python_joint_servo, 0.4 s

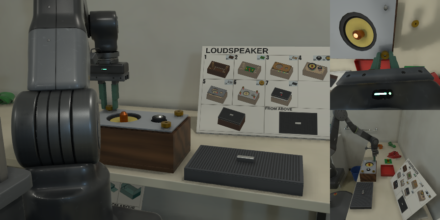R joints -27 36 88 0 56 -159, 523 159 125, 1 0 -100, -10 99 0, 23. Torso joints 411. Base. Camera -392 -328 381, 91 32 -26, 32 -95 -1
arm.servo_j([-0.466, 0.623, 1.537, -0.006, 0.977, -2.776])
arm.gripper.move(0.023)
torso.move(0.411)
base.move(0.000, 0.000, 0.000)

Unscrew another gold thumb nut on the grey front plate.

arm.servo_j([-0.469, 0.627, 1.533, -0.006, 0.986, -2.844])
arm.gripper.move(0.034)
